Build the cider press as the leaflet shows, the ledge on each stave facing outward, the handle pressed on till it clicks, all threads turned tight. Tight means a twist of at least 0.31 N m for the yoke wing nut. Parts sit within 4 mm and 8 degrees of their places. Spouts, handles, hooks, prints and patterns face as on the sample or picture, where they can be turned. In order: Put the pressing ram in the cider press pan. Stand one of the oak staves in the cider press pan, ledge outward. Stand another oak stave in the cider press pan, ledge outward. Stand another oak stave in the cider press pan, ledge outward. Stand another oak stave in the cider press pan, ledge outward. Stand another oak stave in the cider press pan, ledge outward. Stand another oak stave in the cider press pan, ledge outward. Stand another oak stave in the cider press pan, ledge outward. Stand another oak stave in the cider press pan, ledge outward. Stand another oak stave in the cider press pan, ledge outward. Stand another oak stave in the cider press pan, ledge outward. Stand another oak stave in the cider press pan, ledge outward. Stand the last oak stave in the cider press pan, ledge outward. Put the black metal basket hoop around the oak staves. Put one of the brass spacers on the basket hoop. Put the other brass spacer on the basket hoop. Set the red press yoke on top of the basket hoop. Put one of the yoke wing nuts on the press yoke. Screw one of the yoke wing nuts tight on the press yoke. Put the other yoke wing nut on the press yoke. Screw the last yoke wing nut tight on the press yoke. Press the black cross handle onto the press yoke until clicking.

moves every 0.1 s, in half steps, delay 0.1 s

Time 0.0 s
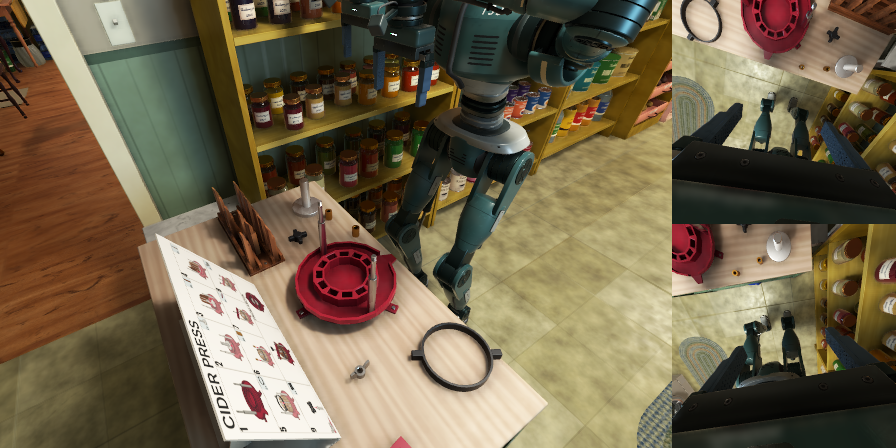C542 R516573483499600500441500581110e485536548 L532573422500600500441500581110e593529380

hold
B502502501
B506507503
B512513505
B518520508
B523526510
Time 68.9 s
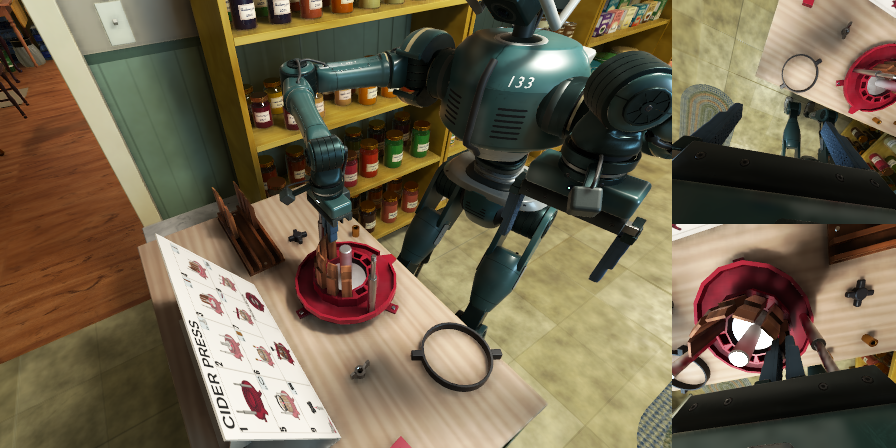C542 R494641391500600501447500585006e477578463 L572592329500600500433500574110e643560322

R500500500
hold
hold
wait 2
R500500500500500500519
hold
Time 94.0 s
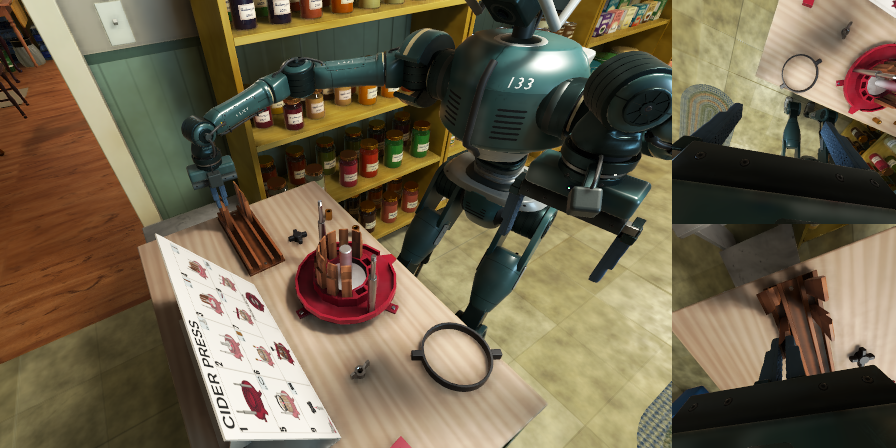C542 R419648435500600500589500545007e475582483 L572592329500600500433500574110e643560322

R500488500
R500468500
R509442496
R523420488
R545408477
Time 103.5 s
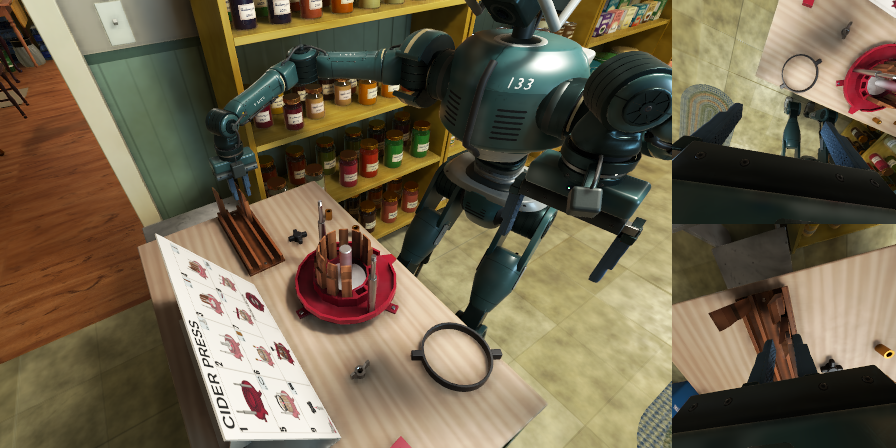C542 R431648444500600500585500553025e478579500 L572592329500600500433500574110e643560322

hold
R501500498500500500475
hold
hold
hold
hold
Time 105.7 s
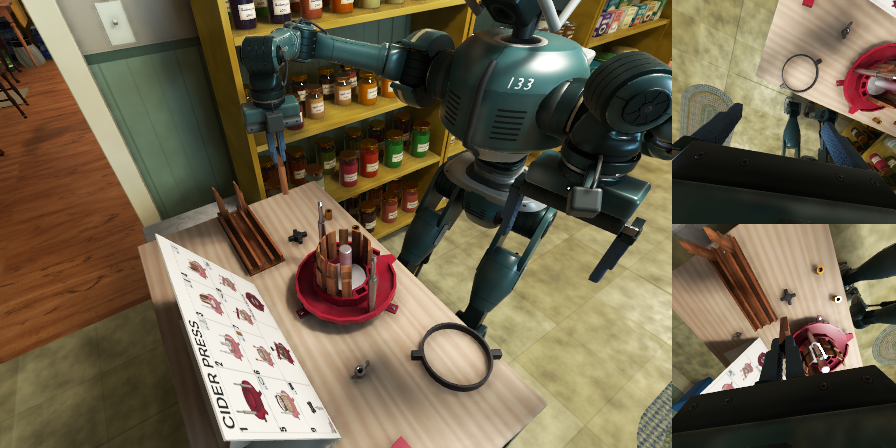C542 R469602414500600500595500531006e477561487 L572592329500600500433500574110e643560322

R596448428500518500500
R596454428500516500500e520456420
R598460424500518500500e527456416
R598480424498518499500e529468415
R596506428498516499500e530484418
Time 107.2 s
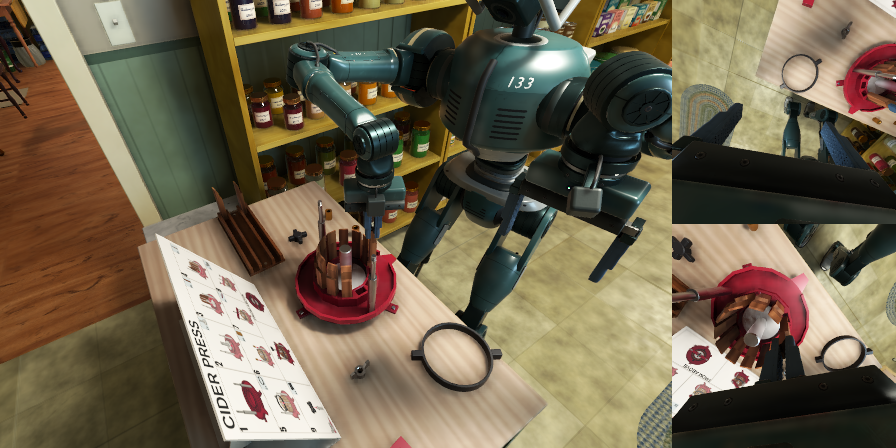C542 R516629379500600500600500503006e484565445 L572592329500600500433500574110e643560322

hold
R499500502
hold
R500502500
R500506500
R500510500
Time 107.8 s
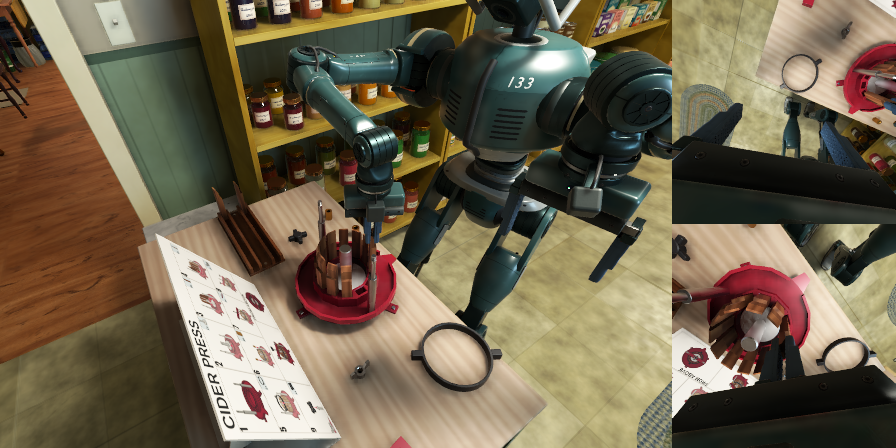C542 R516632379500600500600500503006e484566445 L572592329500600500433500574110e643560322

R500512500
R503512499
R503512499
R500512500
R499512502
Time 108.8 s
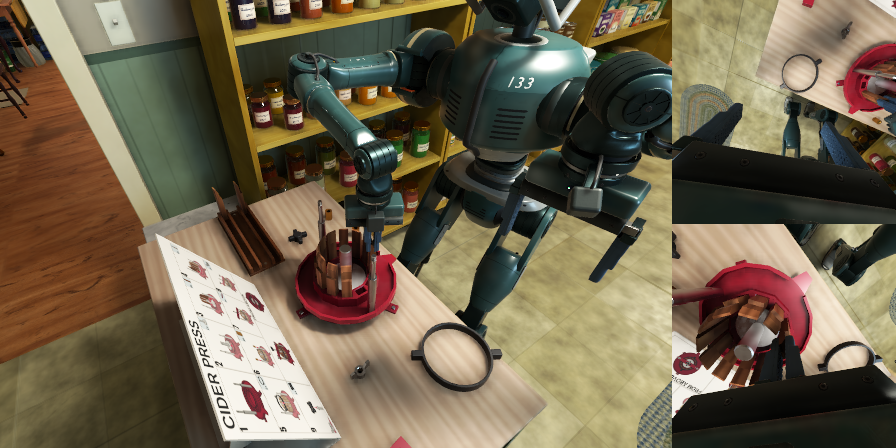C542 R517638379500600500600500503006e484570445 L572592329500600500433500574110e643560322

R500512500
R500512500
R500512500
R500508500
hold
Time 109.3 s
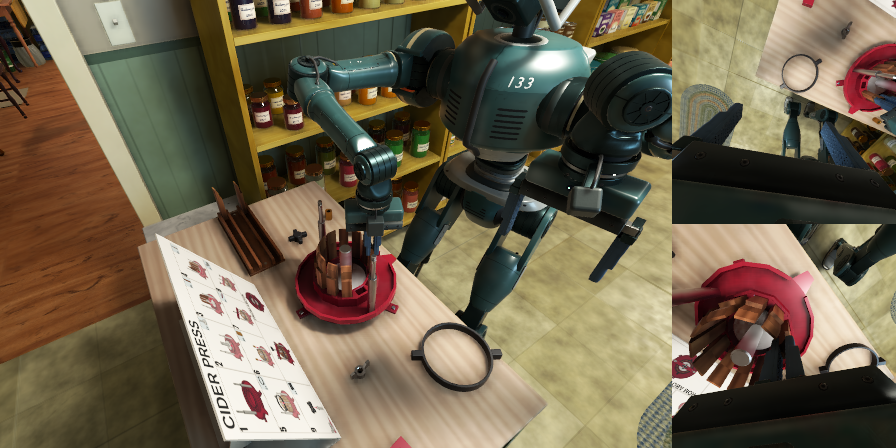C542 R517641379500600500600500503006e484571444 L572592329500600500433500574110e643560322

hold
R500500500
hold
hold
hold
R500500500500500500519
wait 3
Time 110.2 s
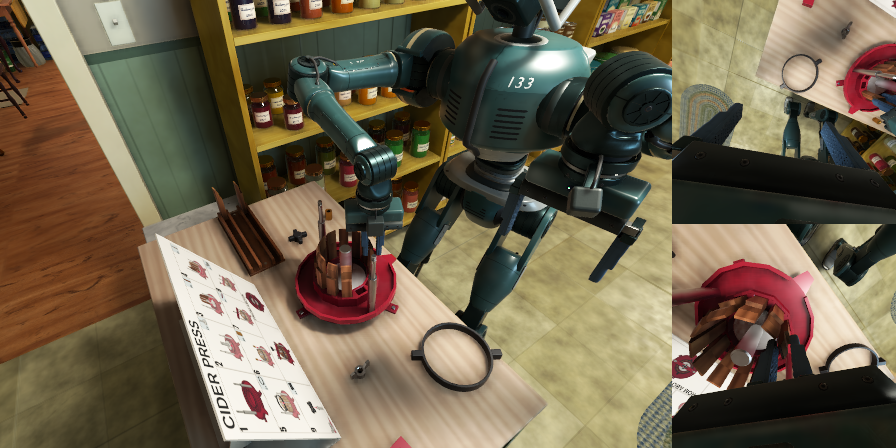C542 R517641379500600500600500503023e484571444 L572592329500600500433500574110e643560322

hold
hold
R500494500
R500476500
R497450501
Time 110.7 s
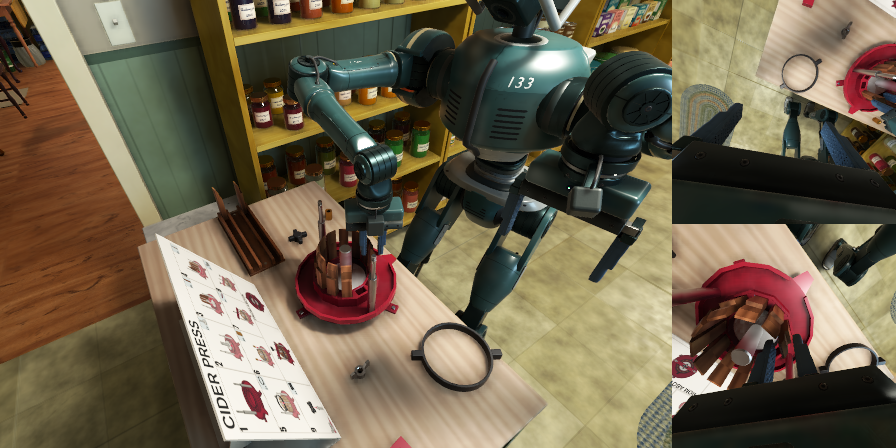C542 R517640379500600500600500503025e484571444 L572592329500600500433500574110e643560322

R493420505500498500500
R480404514500496500500
R459406532500494500500
R438426550500490500500
R419456567501486498500
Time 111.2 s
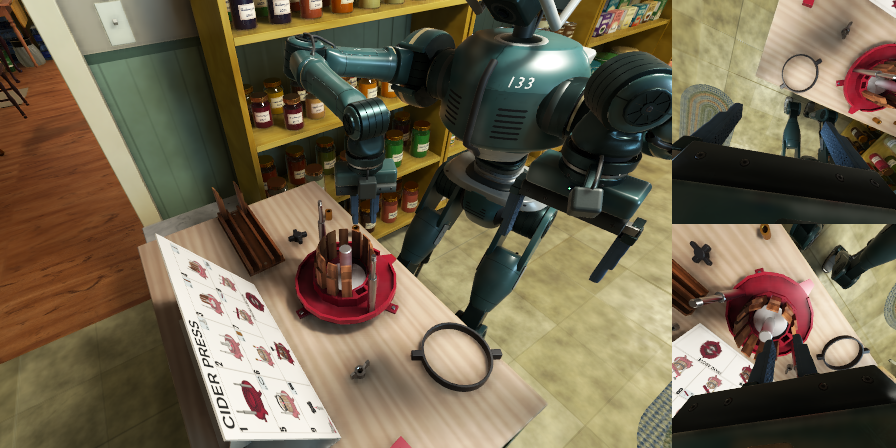C542 R511619383500600499600500506025e483562451 L572592329500600500433500574110e643560322

R406482578503484499500
R399506581502484501500
R399522581500484500500e483518599
R399532581500484500500e491520594
R402534580500484500500
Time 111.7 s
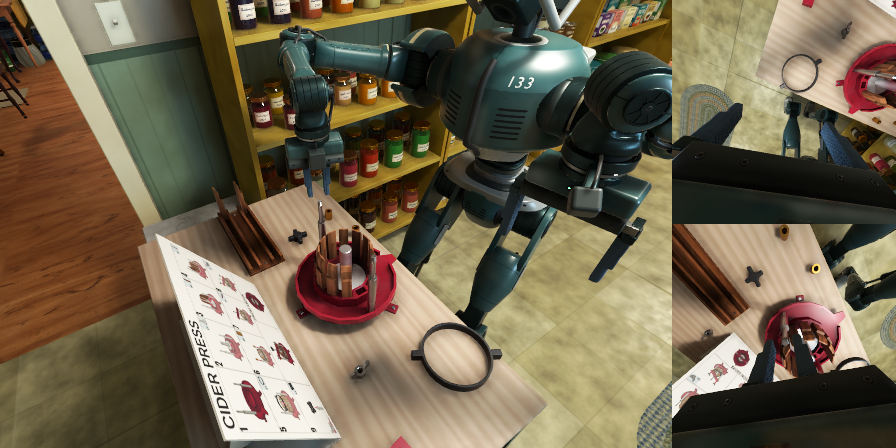C542 R486618404501600499598500520025e476563475 L572592329500600500433500574110e643560322

R402536580502484501500
R402536580502484501500
R402536580502484501500
R401536577499484502500
R401536577499484502500e510514547
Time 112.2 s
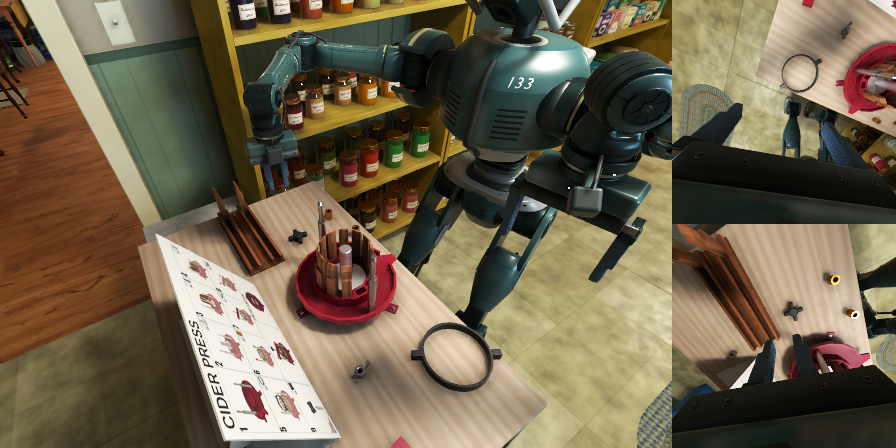C542 R460627425501600500594499534025e477570496 L572592329500600500433500574110e643560322

R402536580500482500500e509512537
R403534578502482501500e508514527
R403534578502484501500e507514520
R411532572499486502500e501512507
R425526559499488502500
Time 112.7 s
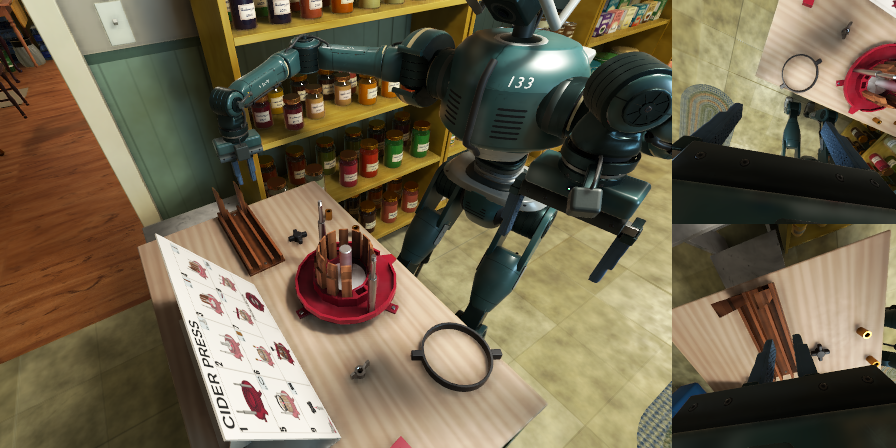C542 R435636446501600500588499547025e479574505 L572592329500600500433500574110e643560322

R446518543501490503500
R467512525502494501500
R485504510
hold
hold
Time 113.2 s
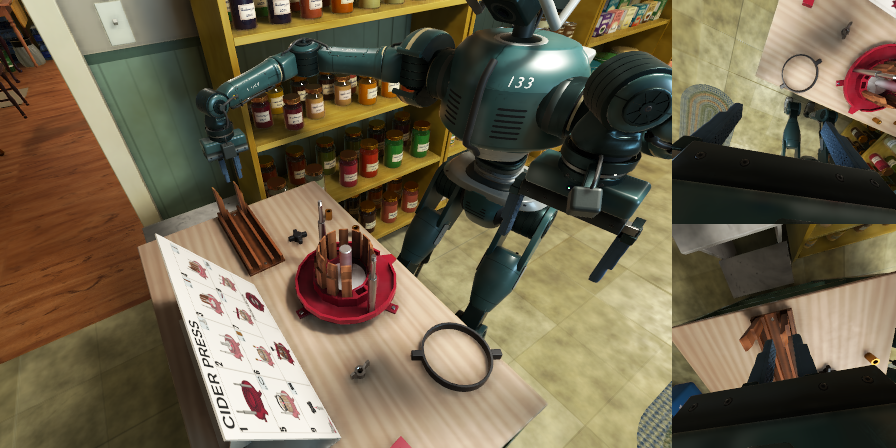C542 R424640454500600500585500553025e479576504 L572592329500600500433500574110e643560322

R503518499
R503534499499498502500
R503542499
R501536498
R501524498
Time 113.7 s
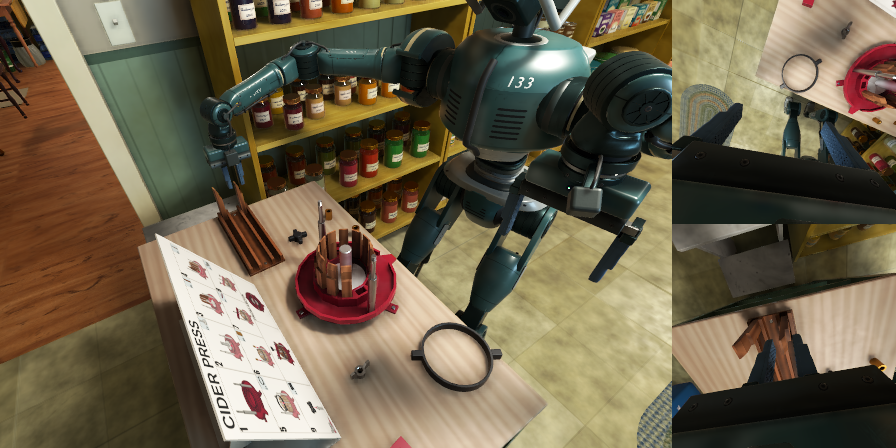C542 R425646454499600500585500553025e479578504 L572592329500600500433500574110e643560322

hold
hold
hold
R500500500500500500475
hold
hold
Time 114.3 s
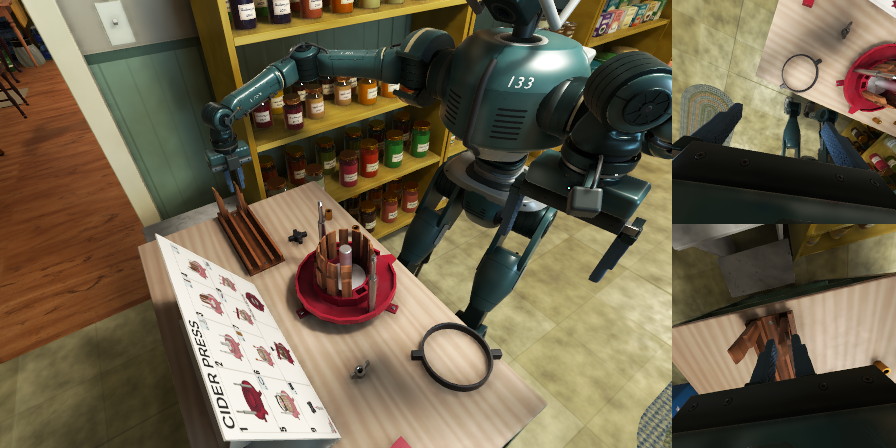C542 R425648454499600500585501553013e479579504 L572592329500600500433500574110e643560322

hold
hold
hold
R500488500
R500470500
R507444492500504500500
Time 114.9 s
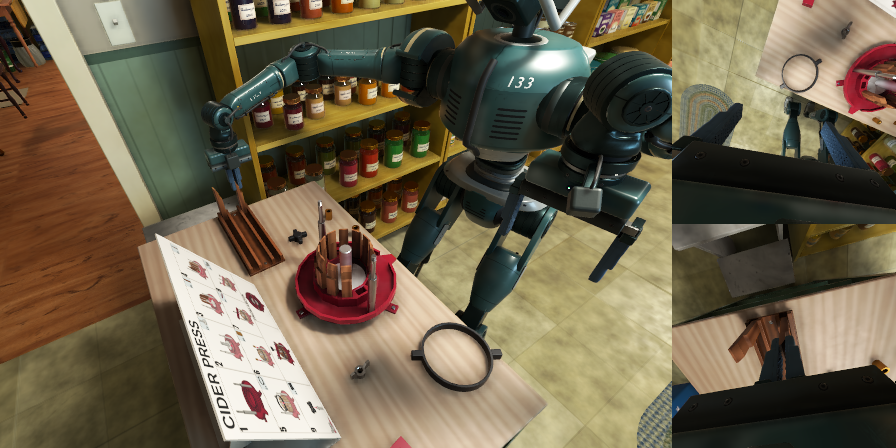C542 R425647454499600500585501553007e479578504 L572592329500600500433500574110e643560322

R520420481500508500500
R539408463500512500500
R557410447501518498500e502464497
R571418435501524498500
R580428428501526498500
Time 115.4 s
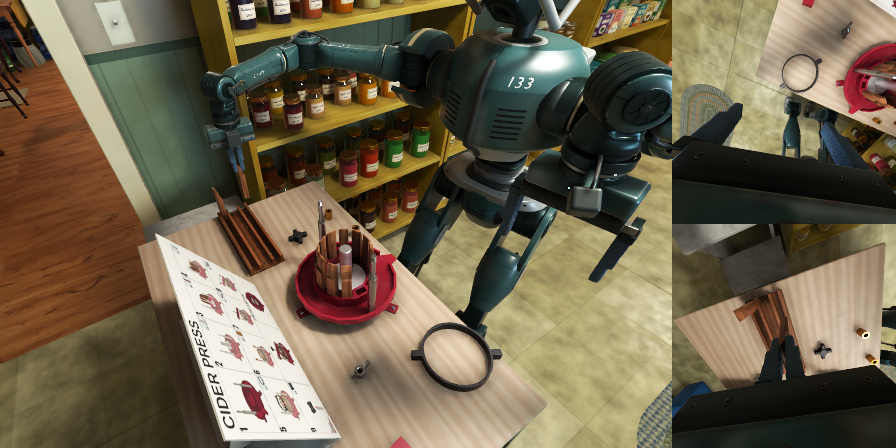C542 R434626445499600500590501543007e479572505 L572592329500600500433500574110e643560322

R583438425498528499500
R585444422498530499500
R585448422501530498500
R587448418501530498500
R587450418500530500500
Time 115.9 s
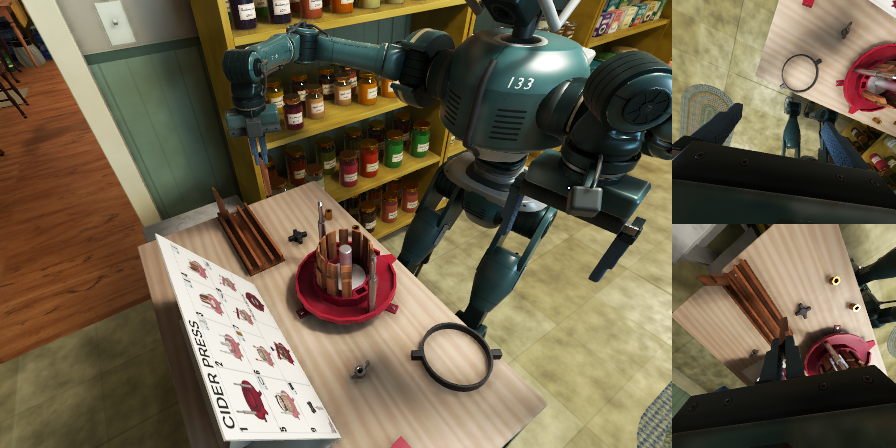C542 R456610425500600500598500519006e478565497 L572592329500600500433500574110e643560322

R588450421500530500500e500462436
R588450421498530499500e504458431
R589450419498530499500e509458427
R586450420498530499500e515460421
R587450418500530500500
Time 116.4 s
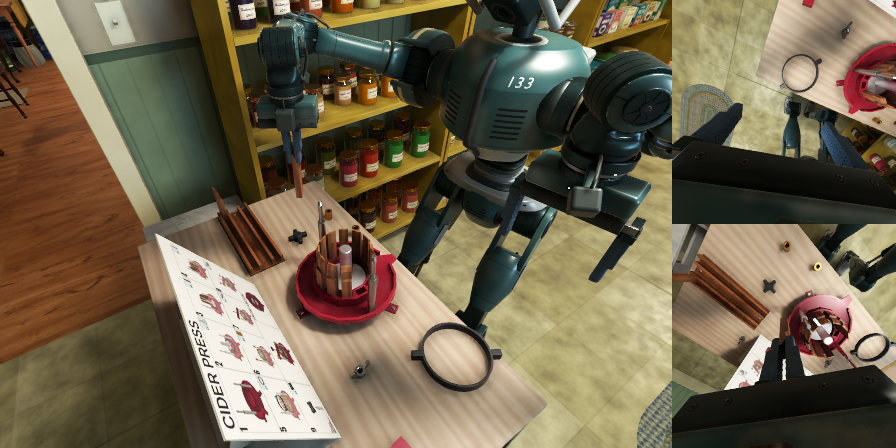C542 R480597404500600500600500492006e478556479 L572592329500600500433500574110e643560322

R590456418500532500500
R592466419500532500500
R589486419498530499500
R584514424498528499500
R572548433498526499500
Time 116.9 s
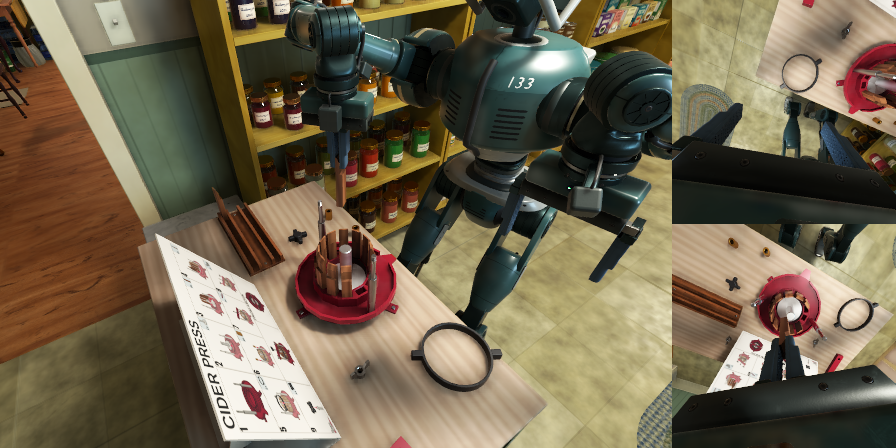C542 R505590380500600500593500463006e488547452 L572592329500600500433500574110e643560322

R557582447500520500500e518520444
R540608465500514500500e506534460
R522622481
R509622492498504499500
R504612497
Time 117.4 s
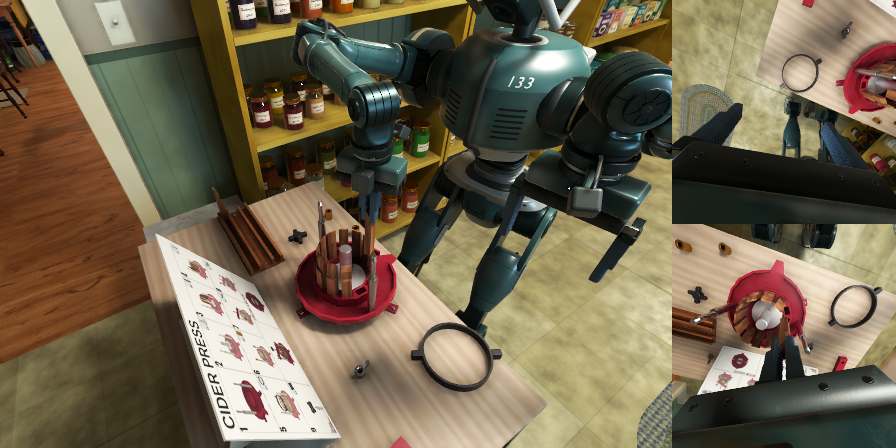C542 R514613372500600500588500453006e490553442 L572592329500600500433500574110e643560322

R502590501
R502562501
R499536502
hold
hold
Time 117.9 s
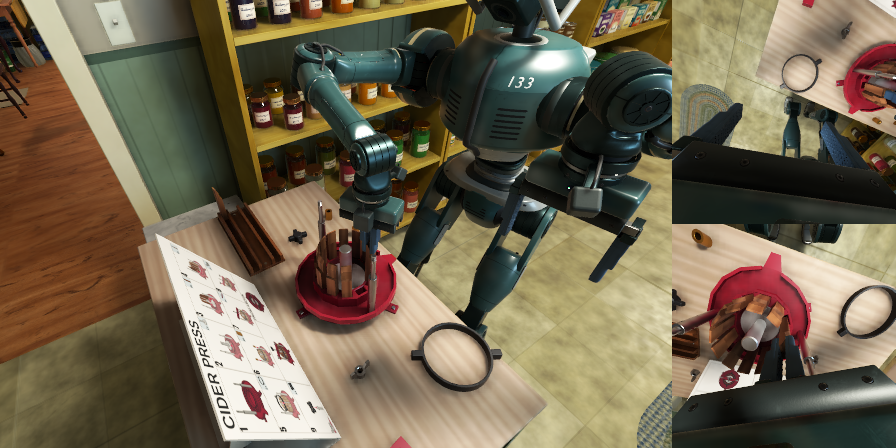C542 R515632372500600500588500452006e488564440 L572592329500600500433500574110e643560322

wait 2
R501502498
R501508498
R501512498
R501512498
R503510499
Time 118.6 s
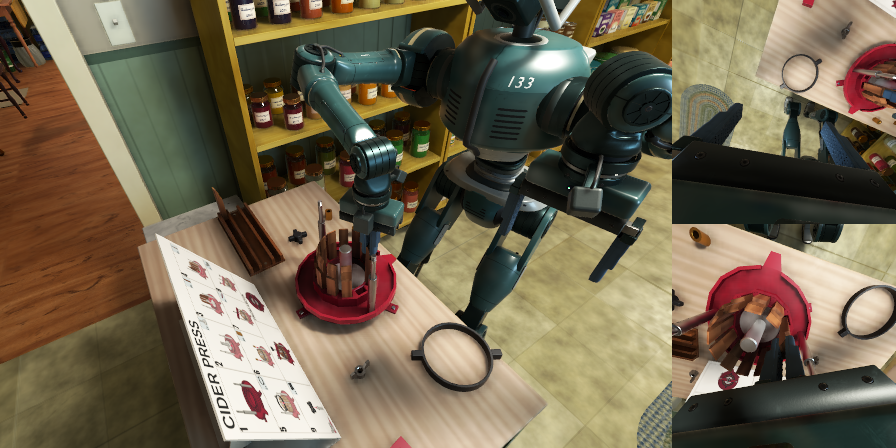C542 R515633371500600500588500452006e488564440 L572592329500600500433500574110e643560322

R503510499
R500512500
R500512500
R500512500
R500512500
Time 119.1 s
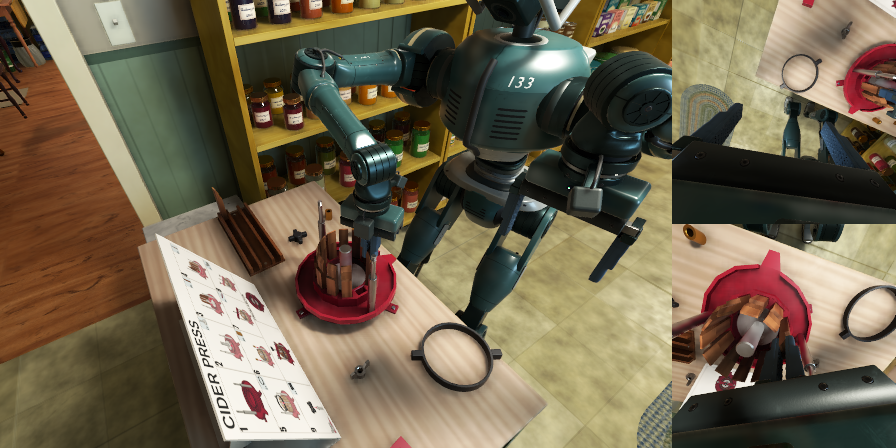C542 R515636371500600500588500452006e488566439 L572592329500600500433500574110e643560322

R500512500
R500512500
R500512500
R500510500
R500510500
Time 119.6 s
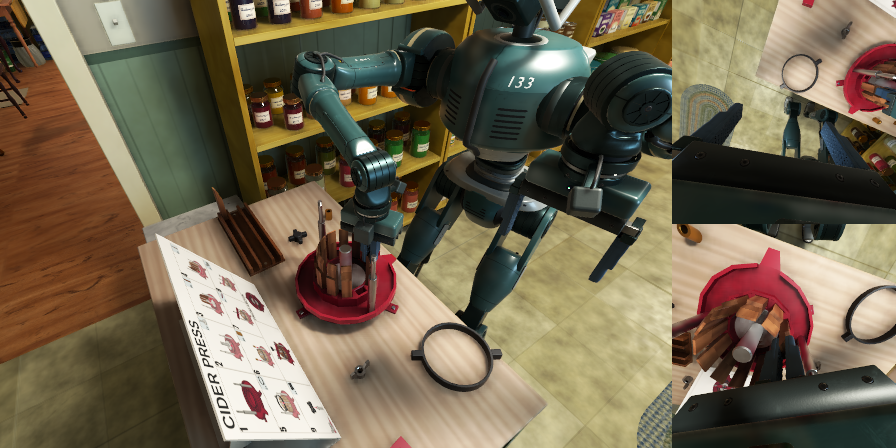C542 R515639371500600500588500452006e488568439 L572592329500600500433500574110e643560322

R500512500
hold
hold
R500504500500498500519
hold
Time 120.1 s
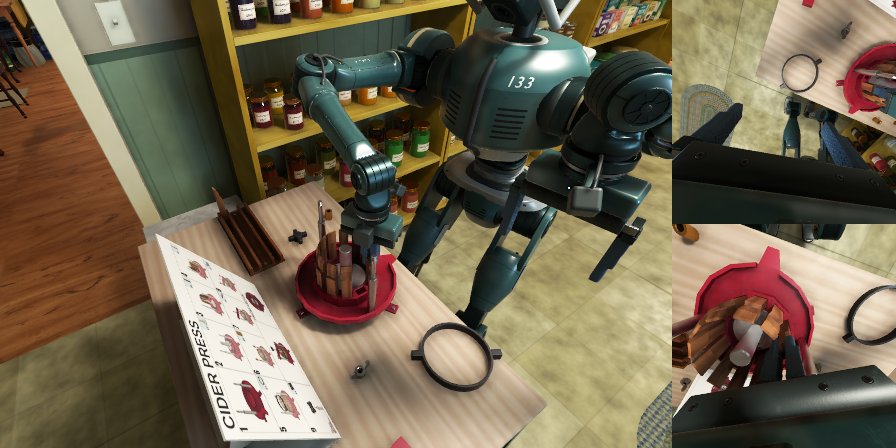C542 R515641371500600500588500452007e488569438 L572592329500600500433500574110e643560322

R500502500500500500500
hold
R500498500
R500482500
R499460502
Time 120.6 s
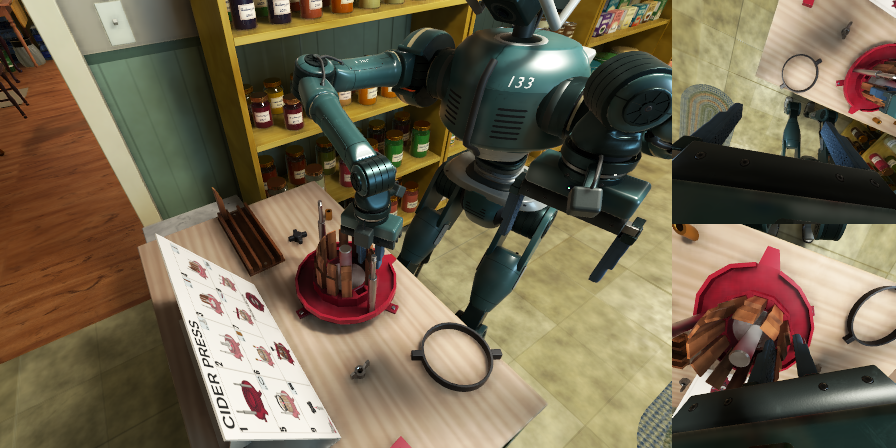C542 R515641371500600500588500452025e488569438 L572592329500600500433500574110e643560322

R493432505500504500500
R482412511500510500500
R460412526500522500500
R439426544500534500500e479456562
R416452560500544500500
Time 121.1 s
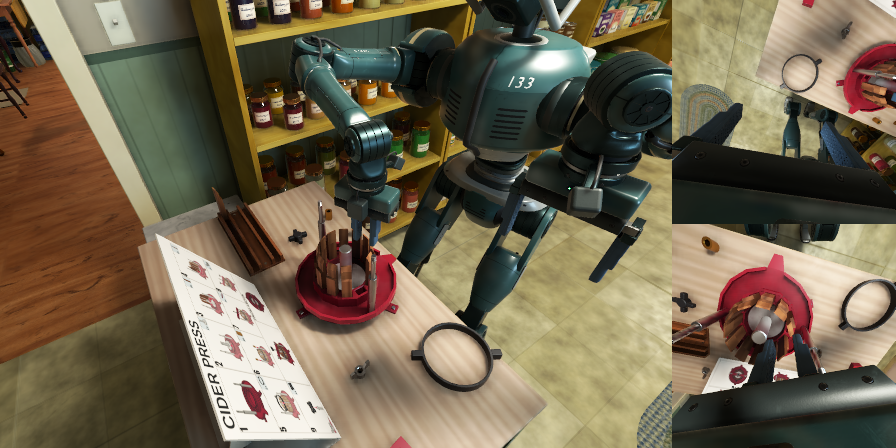C542 R511624374500600500584500446025e486560444 L572592329500600500433500574110e643560322

R402476571502552501500
R398498576502558501500
R396508575500558500500
R396518575500556500500
R396522575502556501500
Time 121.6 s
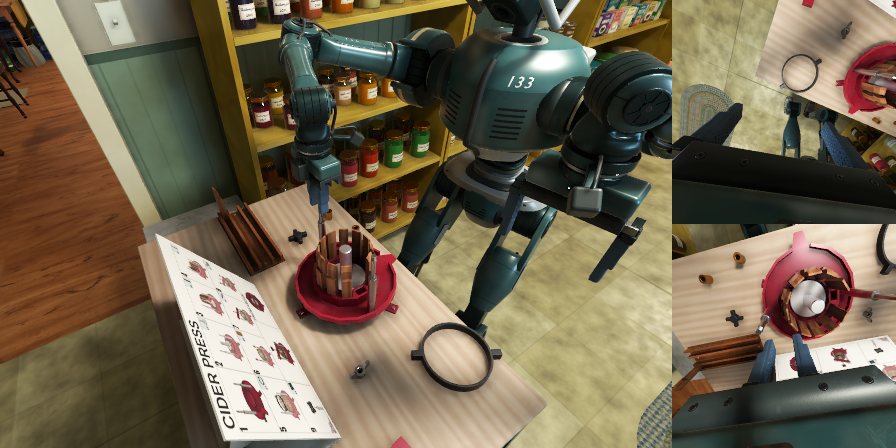C542 R487618392500600499550499413025e479557466 L572592329500600500433500574110e643560322

R398524576502558501500e492512567
R398522576500558500500e495512562
R396522575500558500500e498512556
R396524575502556501500e499520547
R397522573502556501500e500516537
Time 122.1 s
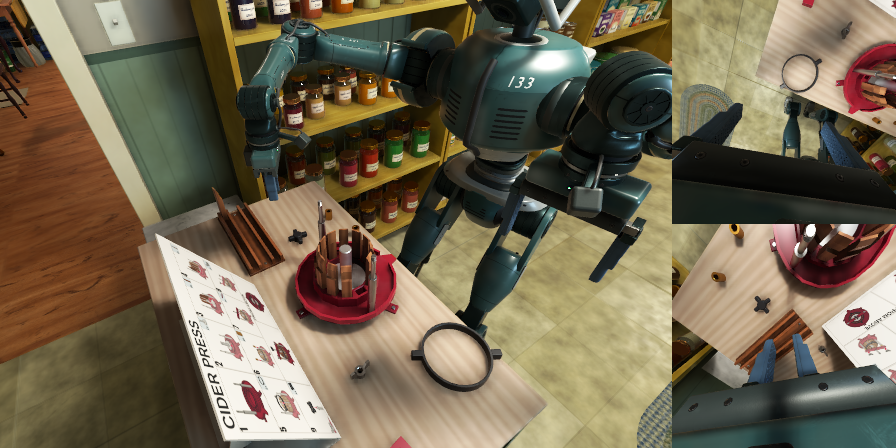C542 R460624412500600499500499400025e477561484 L572592329500600500433500574110e643560322

R398522576502556501500
R398524576499556502500
R398526576500556500500
R397526573502556501500
R402528569501554503500
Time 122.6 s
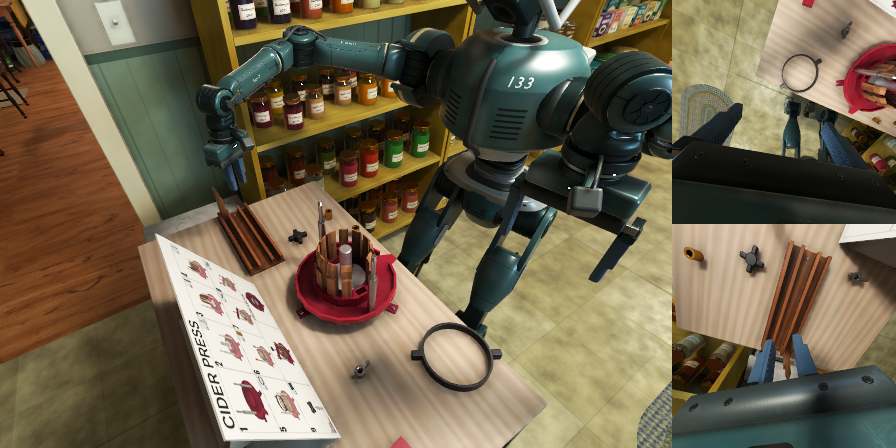C542 R433630432501600500450500413025e477566491 L572592329500600500433500574110e643560322

R415530562501548503500
R429530552499538502500
R454528529500524500500
R476526514502512501500
R492516502
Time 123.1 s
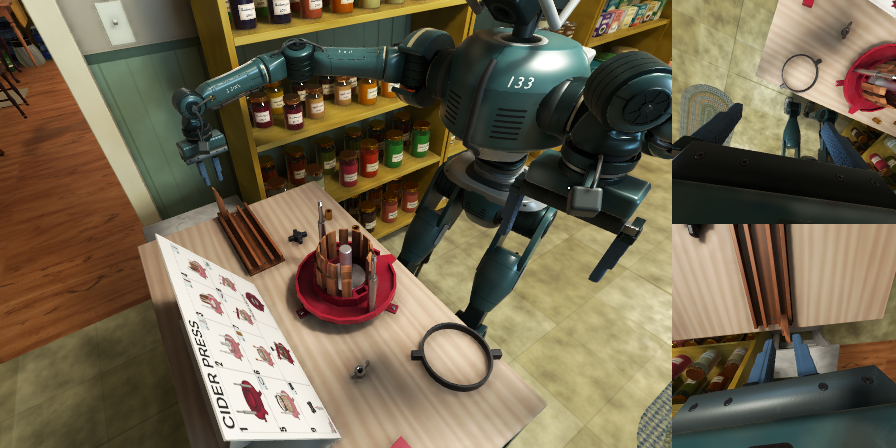C542 R412638447501600500421500439025e475573486 L572592329500600500433500574110e643560322

R496504503501502503500
R500500500
R500500500500500500500
hold
R501500498
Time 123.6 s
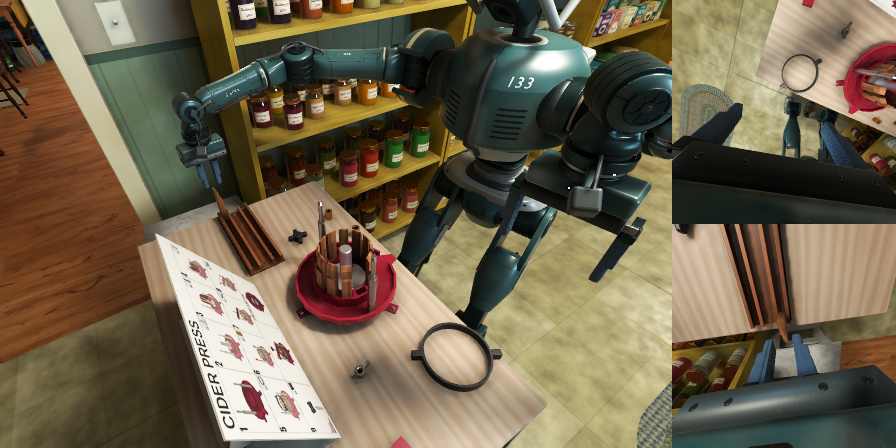C542 R411640448500600500420500441025e475574485 L572592329500600500433500574110e643560322

R501502498
R502516497
R503532495498498499500
R503540495
R501540498
